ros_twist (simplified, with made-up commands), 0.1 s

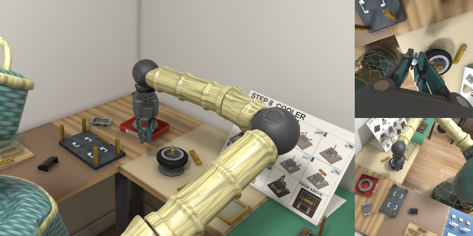R 708 -117 136, 0 0 -100, 45 -89 0, 13. Camera -397 -453 820, 87 18 -47, 23 -97 6

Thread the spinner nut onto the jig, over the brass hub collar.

twist: {linear: {x: 0.049, y: -0.201, z: 0.039}, angular: {x: -0.01, y: 0.01, z: 0.50}}
gripper: {position: 0.000}
